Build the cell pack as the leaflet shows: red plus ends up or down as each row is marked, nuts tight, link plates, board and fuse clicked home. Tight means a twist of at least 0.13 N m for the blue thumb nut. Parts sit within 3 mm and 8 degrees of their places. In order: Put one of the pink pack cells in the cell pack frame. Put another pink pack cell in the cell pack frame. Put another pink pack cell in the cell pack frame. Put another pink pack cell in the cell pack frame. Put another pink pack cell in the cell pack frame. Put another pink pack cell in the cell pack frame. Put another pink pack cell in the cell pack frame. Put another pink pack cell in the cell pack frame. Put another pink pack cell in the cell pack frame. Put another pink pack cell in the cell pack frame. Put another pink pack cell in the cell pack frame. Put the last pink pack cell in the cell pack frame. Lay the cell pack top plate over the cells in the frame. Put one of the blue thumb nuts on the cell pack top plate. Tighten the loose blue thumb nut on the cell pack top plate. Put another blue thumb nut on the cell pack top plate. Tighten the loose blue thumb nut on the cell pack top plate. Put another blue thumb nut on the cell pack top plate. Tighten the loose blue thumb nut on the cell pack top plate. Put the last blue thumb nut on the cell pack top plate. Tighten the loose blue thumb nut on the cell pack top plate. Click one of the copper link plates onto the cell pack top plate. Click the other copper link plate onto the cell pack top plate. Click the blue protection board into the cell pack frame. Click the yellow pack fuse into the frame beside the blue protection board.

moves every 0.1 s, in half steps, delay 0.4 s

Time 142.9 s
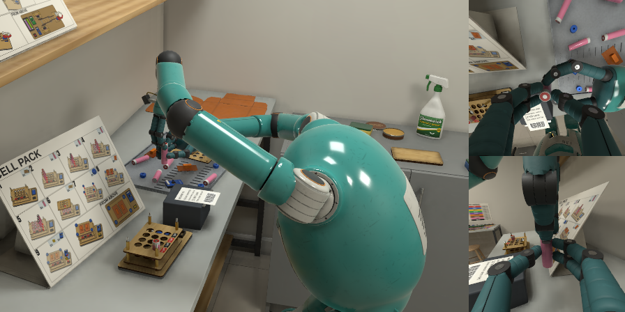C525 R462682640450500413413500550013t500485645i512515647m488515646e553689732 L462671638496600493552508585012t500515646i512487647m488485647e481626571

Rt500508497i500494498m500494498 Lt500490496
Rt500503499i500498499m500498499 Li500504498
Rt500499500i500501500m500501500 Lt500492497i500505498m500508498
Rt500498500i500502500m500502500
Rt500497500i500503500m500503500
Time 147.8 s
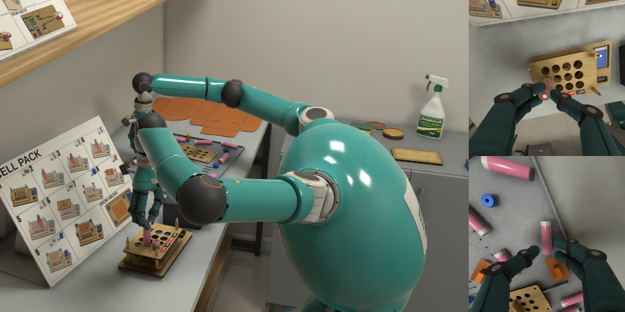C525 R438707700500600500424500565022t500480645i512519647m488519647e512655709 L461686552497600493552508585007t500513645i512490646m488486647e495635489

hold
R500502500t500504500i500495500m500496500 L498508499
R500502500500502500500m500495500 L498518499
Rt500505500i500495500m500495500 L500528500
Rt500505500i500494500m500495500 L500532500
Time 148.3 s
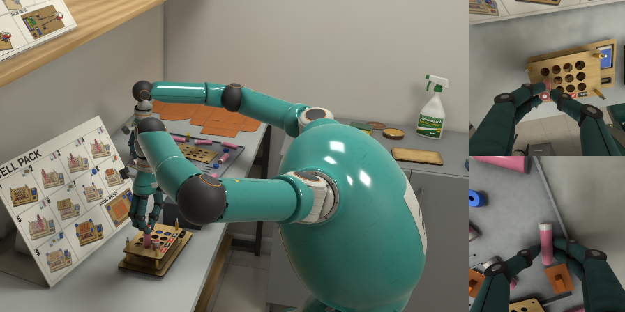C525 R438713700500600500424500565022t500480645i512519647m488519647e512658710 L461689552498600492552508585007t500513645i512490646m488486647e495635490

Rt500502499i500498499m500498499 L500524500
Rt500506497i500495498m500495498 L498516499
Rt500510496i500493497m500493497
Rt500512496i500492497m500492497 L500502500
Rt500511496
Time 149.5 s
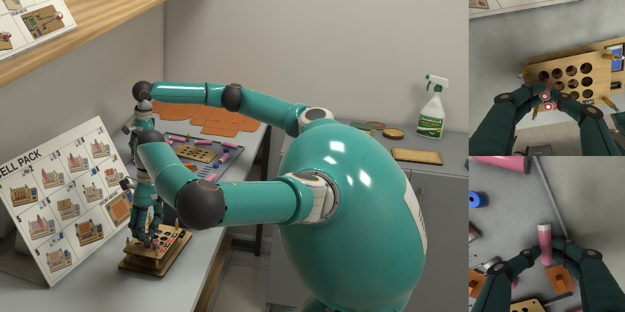C525 R438713700500600500425500566014t500484645i512514647m488514647e512658709 L461696552498600492552508585007t500513645i512490646m488486647e494638489

R513432479463494522500 L501478503t500512500i500486501m500489500
R522422463456492526500 L501462517502500501500
R530422447451492528500 L501452536i500490500
R534422435450494530500 L501452568
R536424428450494532500 L501458595i500498500m500499500e450476576
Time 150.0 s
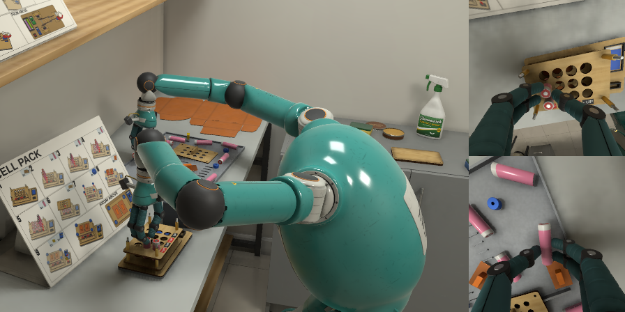C525 R438705698493599488423502564013t500484645i512514647m488514647e516655714 L461695552498600492552508585014t500516645i512487646m488483647e494637489

R537430424450494532500 L500462609m500500499e449472593
R538442422450494532500e565516534 L500466616e453476600
R540466416450494532500 L502466618e459478607
R540490410451494535500 L502466618501500503500e468478612
R541518406451494535500 L502468618e479478611
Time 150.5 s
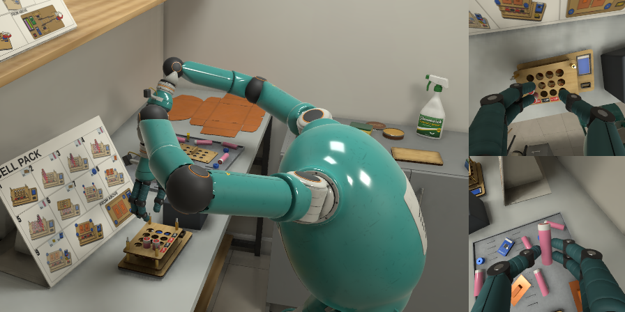C525 R445684683469580448418506558013t500484645i512514647m488514647e533656728 L461684565497600493552508585036t500527645i512474646m488473647e487633500

R542534404452496533500 L502466618e488478614
R537542411457498530500 L502466618e497480619
R530536426462498527500 L502466618
R523526449472500520500 L502466618
R515518467482500511500 L501470612
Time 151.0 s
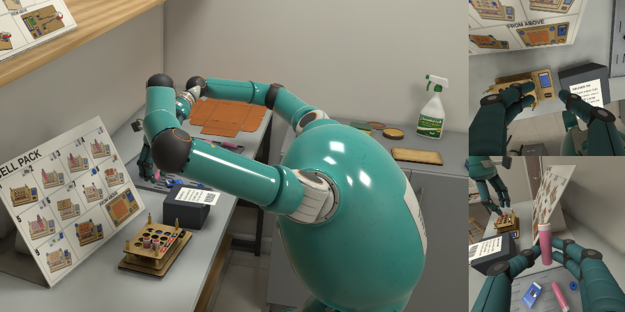C525 R455676659454537419414504551013t500484645i512514647m488514647e549666735 L461674597497600492552508585037t500527645i512474647m488473646e478626529

R507508484492500506500 L500484590
L500498563
L500508534
L498512512
L497508501502500501500
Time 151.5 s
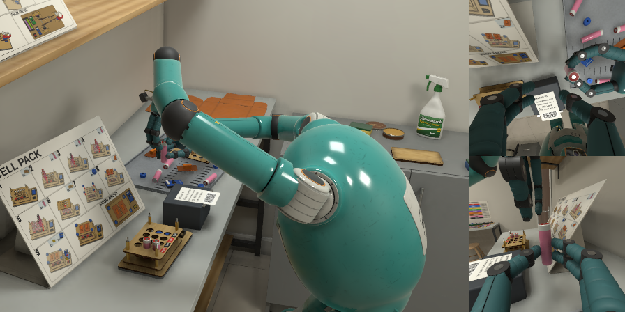C525 R462683641450501413413500550013t500484645i512514647m488514647e553692731 L462665629497600492552508585037t500527645i512474647m488473646e480623563

L500502500
L500500500
hold
hold
L503504499t500495500i500505500m500504500
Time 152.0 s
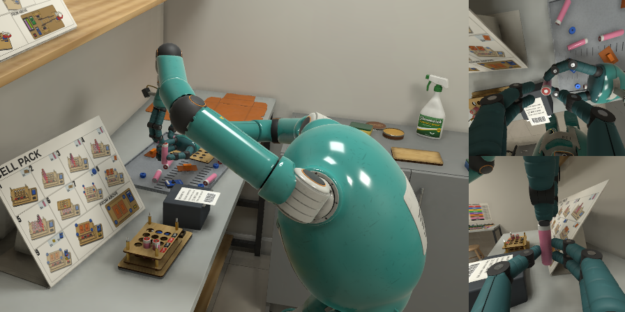C525 R462684640450500413413500550013t500484645i512514647m488514647e553694731 L462666638496600493552508585037t500527645i512474647m488473646e483624572

L504510499
L503516499t500495500i500505500m500504500
L501518498t500495500i500505500m500504500
L500518500t500495500i500505500m500504500
L502516501t500495500i500505500m500504500
L502510501t500495500i500505500m500504500
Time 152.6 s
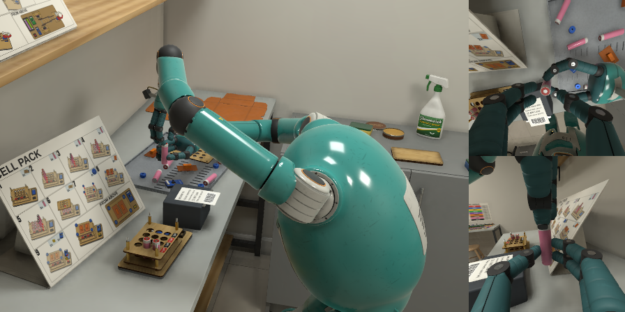C525 R462684640450500413413500550013t500484645i512514647m488514647e553694731 L462668638496600493552508585029t500523645i512477647m488476646e483624572

L500504500t500495500i500505500m500504500
L500502500t500495500i500505500m500504500
Lt500495500i500506500m500504500
Lt500501500i500501500m500504501
Lt500501499m500504500
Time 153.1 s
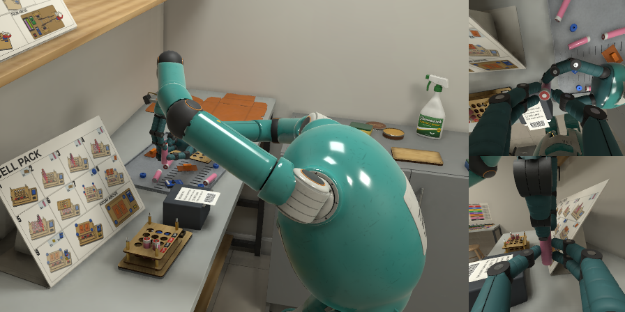C525 R462684640450500413413500550013t500484645i512514647m488514647e553694731 L462671638496600493552508585016t500516645i512484647m488482646e481626571

Lt500497499i500504499m500501500
Lt500491498i500507498m500502499
Rt500508498i500493498m500494498 Lt500489497i500508497m500503498
Rt500503499i500498499m500498499 Lt500491497m500505498
Rt500499500i500501500m500501500 Li500509497
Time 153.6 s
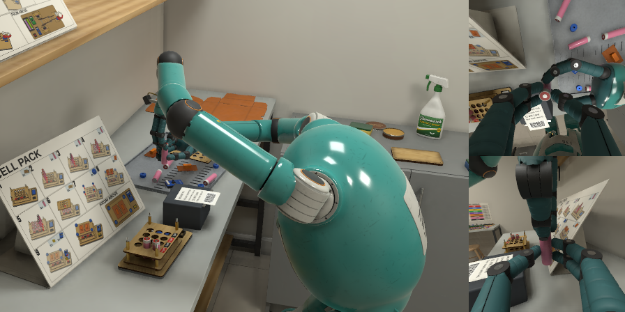C525 R462684640450500413413500550013t500484645i512514647m488514647e553694731 L462672638496600493552508585012t500515646i512486647m488486647e481626571

Rt500498500i500502500m500502500 Lm500506498
Rt500497500i500503500m500503500
hold
hold
Rt500500499i500503500m500502500
Rt500501500i500502500
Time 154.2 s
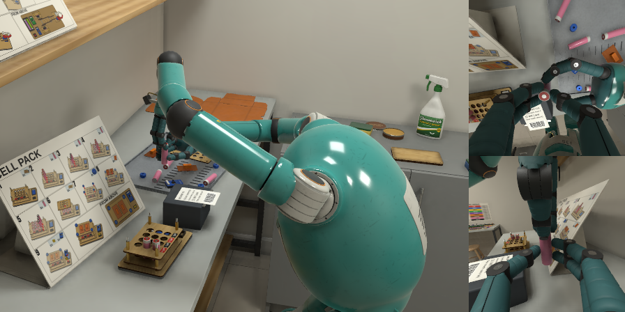C525 R462684640450500413413500550017t500482646i512515647m488516647e553694731 L462672638496600493552508585009t500512646i512487647m488486647e481626571

Rm500501500
Rt500500501
R503500503 L497500497
R506500508 L495498490
R507500517503498499500 L490498478
R508502526507498498500 L488496467
R503504535516498495500 L486496445
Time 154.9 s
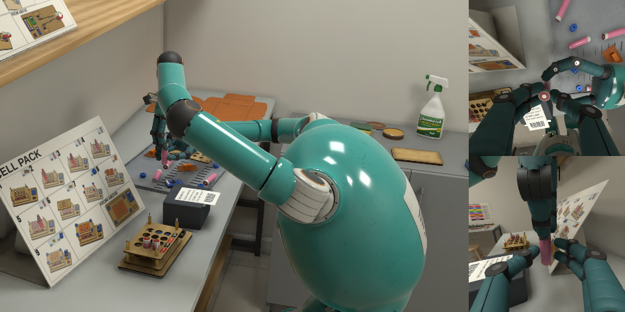C525 R462684640450500413413500550022t500480646i512519647m488519647e553694731 L462672638496600493552508585008t500512646i512487647m488486647e481626571

R498508539526496490500 L489496425e485492424
R488508542538494487500 L489498404e487490403
R481510546547494484500 L491500392500500500500
R478510549552492483500 L493500384
R475510551554492482500 L494498382t500490496i500509496m500507497
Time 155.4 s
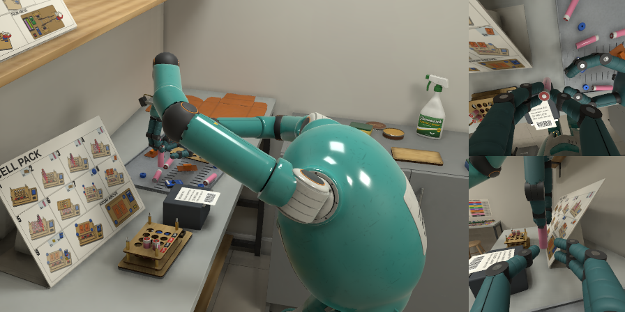C525 R464684646451506413413499549022t500480646i512519647m488519647e557690733 L460671631496600493552508585008t500512646i512487647m488486647e479626563

R475510551554490482500 L494498382t500489495i500510496m500508497
R476512549552490481500 L493498384i500511496
R476514543553490479500 L493500384i500510496e531506397
R478516535553488479500 L493500384t500491496i500509496m500506497e538506401
R484518524553486479500 L495500385t500492497i500508497m500505498e543510407
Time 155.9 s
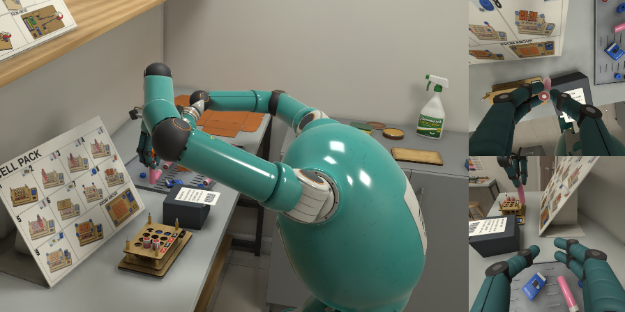C525 R459688659461549422409493541022t500480646i512519647m488519647e550668735 L458671601496600494552508585008t500512646i512487647m488486646e477625533

R489522513552486477500 L495502391
R492526504552486477500 L496508408
R495526496550486476500 L497514432
R497526495545486479500e437480442 L497524457
R497522495538488481500e452482448 L499530479
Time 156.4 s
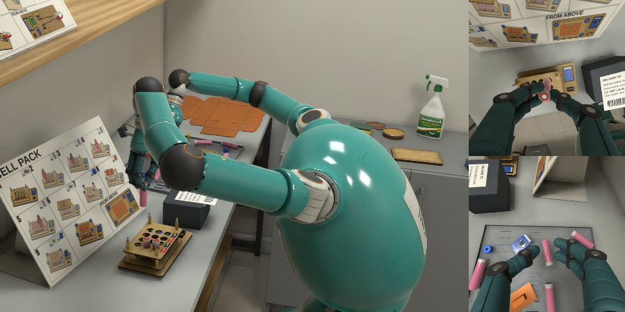C525 R454693671482586452404494526022t500480646i512519647m488519647e532659727 L456671570496600494552507585008t500512646i512488647m488486646e486628506

R499516497528492486500 L500534494
R499510497518494491500 L500536500
R501506498 L500532500499500502500
L500528500
L502520501
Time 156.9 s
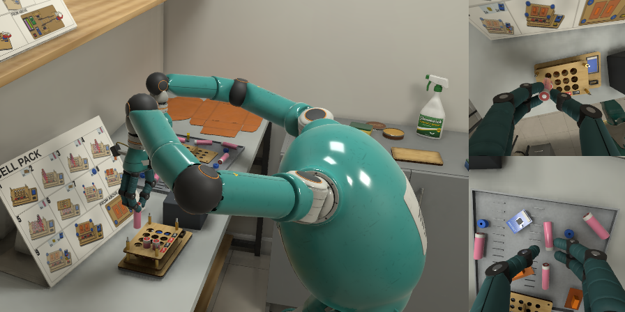C525 R454699672506599491401507514022t500480646i512519647m488519647e515654713 L455676553496600494552507585008t500512646i512488647m488486646e493632493

L500512500
hold
hold
hold
R500508500t500501500i500498500m500498500 L500502500
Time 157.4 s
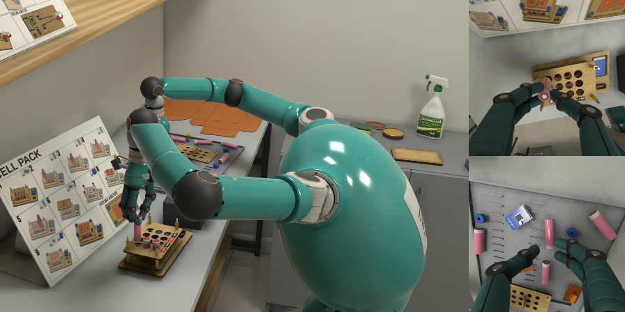C525 R454701672510599499401510512022t500480646i512519647m488519647e512654709 L456684553496600493552508585008t500512646i512488647m488486646e493635492

R498520499 L500506500501500498500
R498532499 L499510502
R498540499 L499512502501500496500
R500538500 L499514502
R500534500 L500514500
R499524502 L500510500
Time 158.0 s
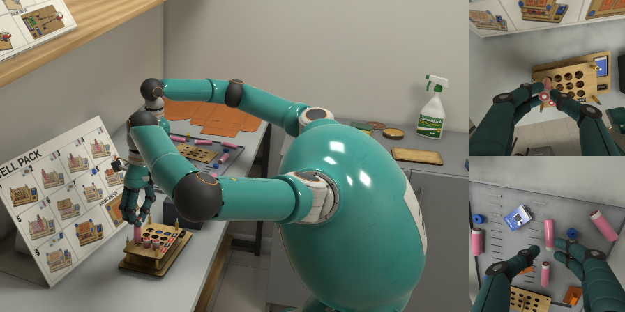C525 R454703672510600499401510512020t500481646i512518647m488518647e512655709 L455685553496600493552508585008t500512646i512488647m488486646e493635492

R500516500 L500508500
R500508500
hold
hold
Rt500501499
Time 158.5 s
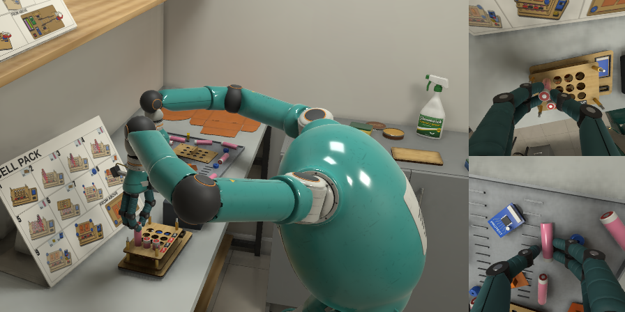C525 R454712672510599499401510511019t500481646i512517647m488517647e512659710 L455689553498600494552506585008t500512646i512488647m488486646e492636492

Rt500506500i500494500m500495500 L500504500
R500502500 L500512500
Ri500494500m500495500 L500522500e500500500
Rt500503498i500498499m500499499 L498530499
Rt500507497i500495498m500496498 L497528501
Rt500512495i500493496m500493497 L500522500
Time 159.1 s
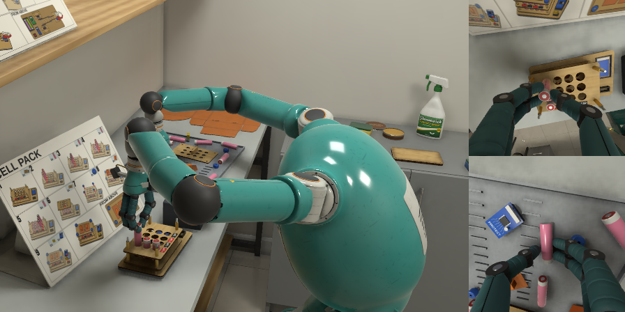C525 R454713672510599499401510511018t500481646i512516647m488516647e512660710 L455689554498600494553506585008t500512646i512488647m488486646e492637492

Rt500514494i500491496m500492497 L500510500
Rt500513495i500492497
hold
hold
Rt500506498i500496499m500496499
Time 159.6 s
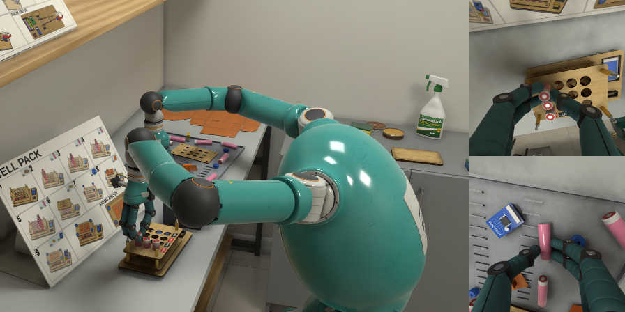C525 R454713672510599499401510511014t500482646i512513647m488514646e512659710 L456696554498600494553506585008t500512646i512488647m488486646e492638491

Rt500499500i500499500m500499500 Lt500491496m500506498
Rt500498500i500501500m500502500
Rt500497500i500503500m500503500
Lt500490496i500509497m500507498
Rt500498500m500502500 Lt500489495i500510496m500508497
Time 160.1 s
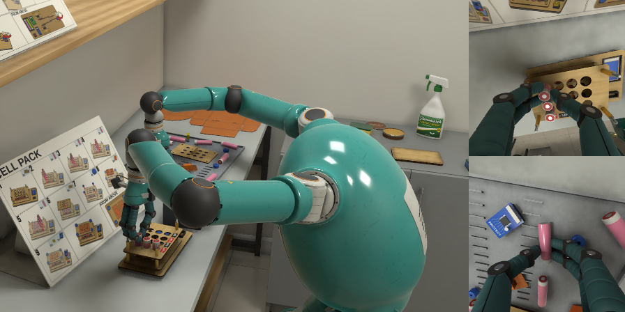C525 R454713672510599499401510511013t500483646i512514647m488514647e512659710 L456696554497600494553506585008t500512646i512488647m488486646e492638491

hold
Rt500497501
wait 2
R498500499501500503500t500497501
R496500501501500504500
R496502501501500509500
R494502500500500513500t500498500
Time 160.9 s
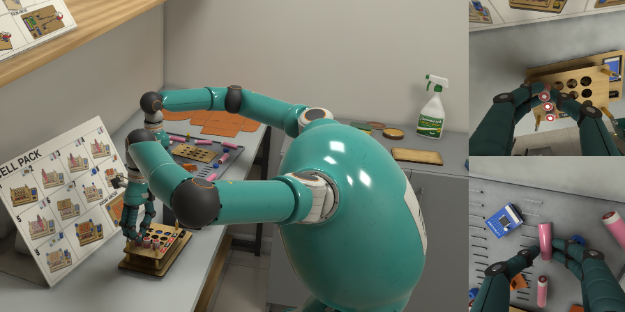C525 R454713672510600499401510511019t500481645i512516647m488517647e512659710 L455696554497600494553507585008t500512645i512488647m488486646e492638491

R494504500501500511500
R494508500501500509500t500501500
hold
R496508501t500504500
Rt500505499
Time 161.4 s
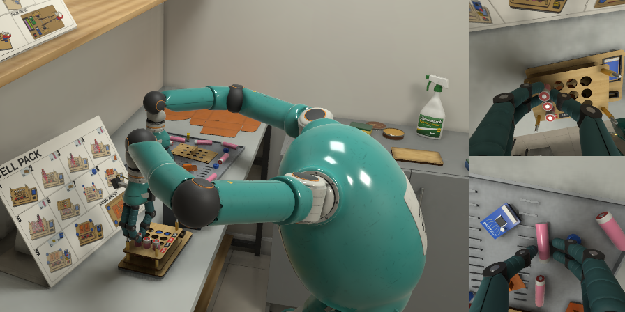C525 R452712672503600500401503511024t500476646i512516647m488517647e513659711 L456696554497600494553506585008t500512645i512488647m488486646e492638491

Rt500506499
Rt500508499i500495500m500496500
Ri500494500m500495500
Rm500495500
Rt500507499i500494500m500495500
Rt500501500i500497500m500499500
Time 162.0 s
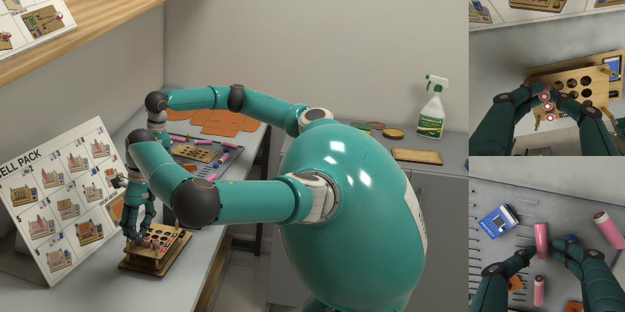C525 R452712672501600500401501511025t500475646i512516647m488517647e514659712 L456696554497600494553506585008t500512645i512488647m488486646e492638491

Rt500505498i500496498m500497498
Rt500510496i500494496m500494497
Rt500513495i500492496m500492497
hold
Rt500511496
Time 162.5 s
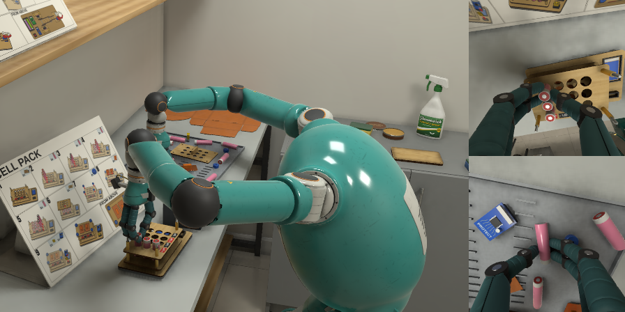C525 R452713672501600500401501511015t500480646i512511648m488513647e514659712 L455696554498600494553506585008t500512645i512488647m488486646e492638491

Ri500491497m500492497
hold
hold
R500496500 Lt500494498i500505499m500504499
R500490500497502501500 Lt500499500i500501500m500501500
R500478500490502505500 Lt500502500i500498500m500498500
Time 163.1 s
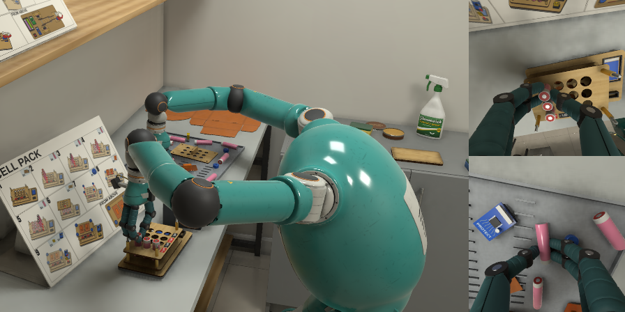C525 R452713672500600500401500511013t500481645i512511647m488512646e514660712 L455696554498600494553506585008t500512645i512488647m488486646e492638491

R502468501482504509500 L500498500t500503500i500497500m500497500
R504456499472508514500 L500490500500498500500t500503499i500495499m500496499
R507446498462510519500e550490546 L499478502500496500500t500508499i500490499m500491500
R509436490453512521500e563494552 L501462515500494500500t500512499i500487499m500488500
R512430483449514521500e564500548 L503452535500494500500i500490500m500492501
R515430473446512523500e565506544 L505454563500492500500t500506500
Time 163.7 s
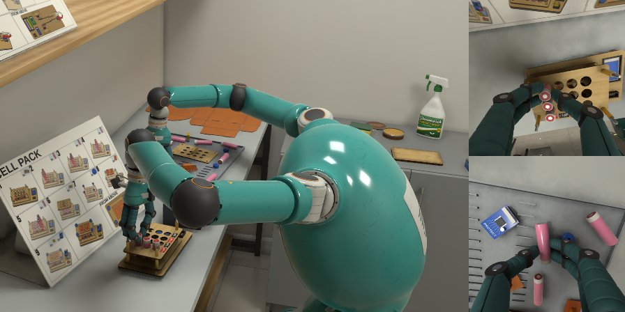C525 R452709672496600493401497513013t500481645i512511647m488512646e517659715 L455696554498600494553506585012t500515646i512487647m488485646e492638491

R515426467445512522500 L506456590500492500500
R517432466443510519500 L509464608500492500500
R516434463443508519500 L508464616499490502500e457472600
R518450457444508517500 L508466618499490502500e465468607
R519470454442506517500 L510466617500492500500e473474609
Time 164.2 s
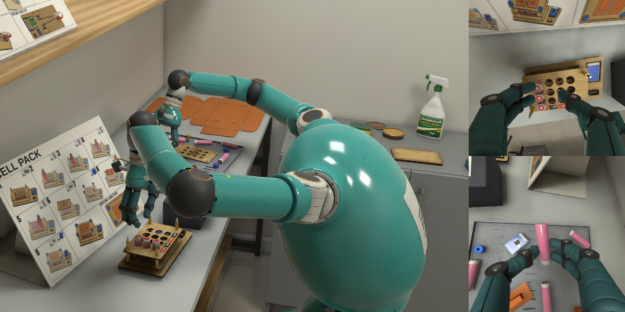C525 R453691667474585455405486529013t500481645i512511647m488512646e533658728 L456686561498600494548506588036t500527645i512474646m488474647e489634497

R520502445440504516500 L508466616500492500500e481478611
R519524443443504515500 L508464616500492500500e491478613
R517536447449504513500 L508466616502492501500e501476614
R517540453456502511500 L508468616501490503500e508484616
R514530464467500510500 L509466614499490502500e518488619
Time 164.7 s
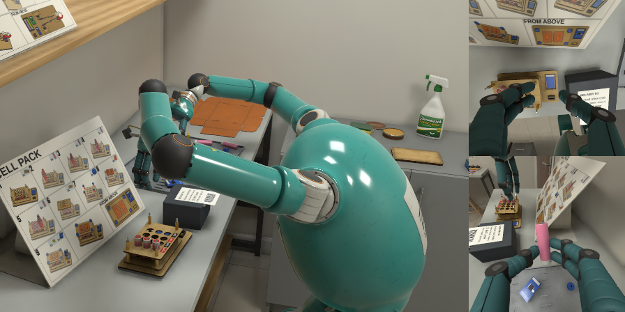C525 R458675655456546423411489544013t500481645i512511647m488512646e547664735 L458676592498600493540507591036t500527645i512474647m488474647e478628524

R507520479479500506500 L509472608500492500500e527490618
R504508489491500503500 L509482589502494501500
R501504496 L504498564501496503500
L502508534
L500512513
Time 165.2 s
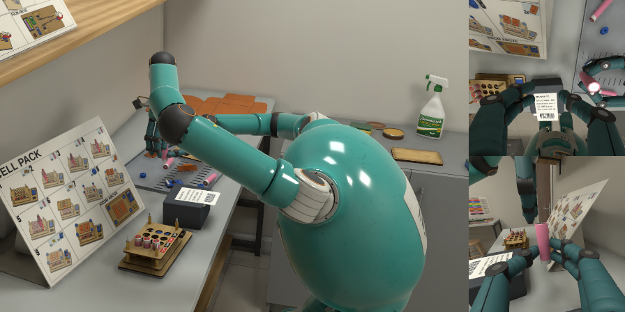C525 R462683641451505413413499549013t500481645i512511647m488512646e553691732 L461667623498600492532508594036t500527645i512474647m488474647e479623557

hold
hold
hold
L503506499t500497500i500504500m500505500
L505512497500498500500t500496500i500505500
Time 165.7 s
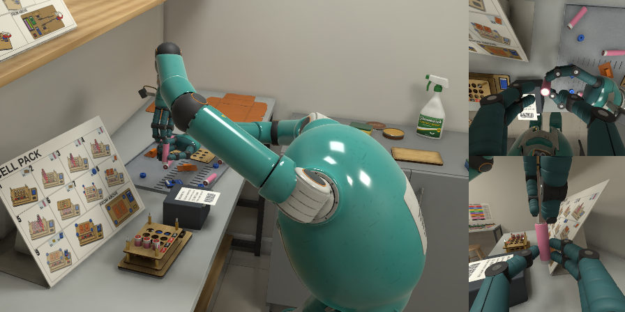C525 R462684640451500413413500549013t500481645i512511647m488512646e553696730 L462666639497600492529508595036t500527645i512474647m488474647e484623573

L506516496t500496500m500505500
L503518497t500496500i500505500m500505500
L501518498t500496500i500505500m500505500
L500514500t500496500i500505500m500505500
L500508500t500496500i500505500m500505500
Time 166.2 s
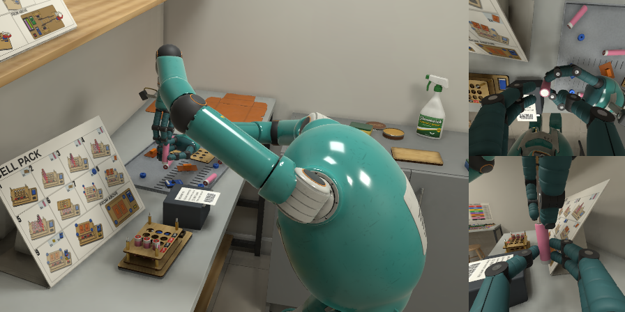C525 R462684640451500413413500549013t500481645i512511647m488512646e553696730 L462667638497600493528508596031t500525645i512476647m488477647e483623572

L500506500t500496500i500505500m500505500
Lt500496500i500505500m500506500
Lt500496501i500505500m500506500
Lt500496500i500505500m500500499
Lt500501500i500505500m500499499
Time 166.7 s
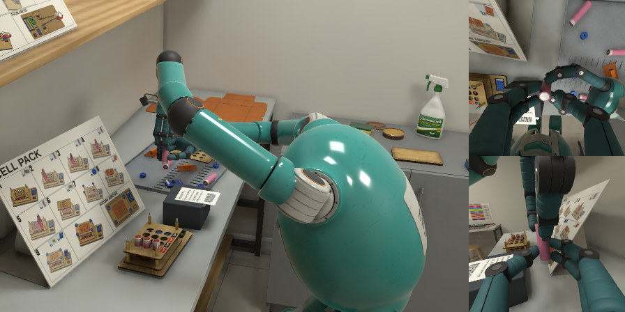C525 R462684640451500413413500549013t500481645i512511647m488512646e553695730 L463671638497600492528508596019t500519645i512483647m488483647e482625571

Lt500498499i500501499m500504498
Lt500494498i500503498m500508498
Rt500508498i500493497m500494498 Lt500491497i500504498m500510498
Rt500503499i500498499m500498499 Li500505498m500508498
Rt500499500i500501500m500501500
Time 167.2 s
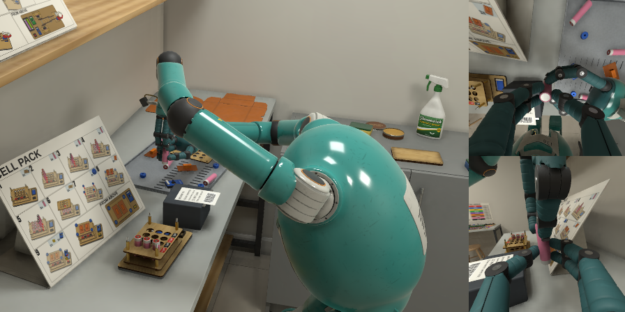C525 R462684640451500413413500549013t500481645i512511647m488512646e553696730 L463672638497600492528508596011t500515646i512488647m488486647e482625571

Rt500498500i500502500m500502500
Rt500497500i500503500m500503500
hold
hold
Rt500501500i500505500m500503500
